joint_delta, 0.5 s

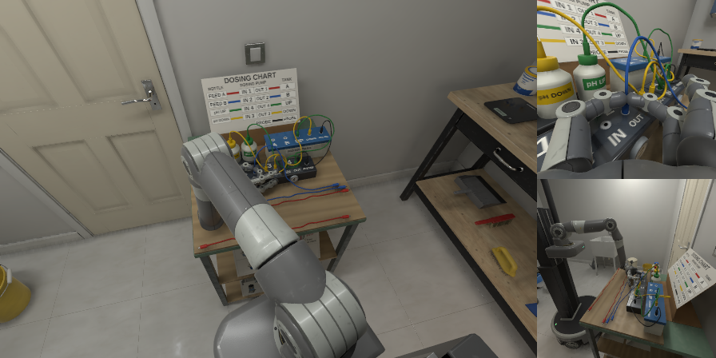R joints -7 77 1 93 102 -107 114, 685 -167 856, 49 -87 1, -87 -49 0, 0, tips 0 -12 159, 30 99 174, 0 9 161, -30 98 174. Torso joints 800. Base. Head -28 50. Camera 7 121 1664, 57 -30 -77, -46 -89 0

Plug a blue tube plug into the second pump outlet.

R490496502510512497506517t500490498i500526482m500509499r500523485 B500500500
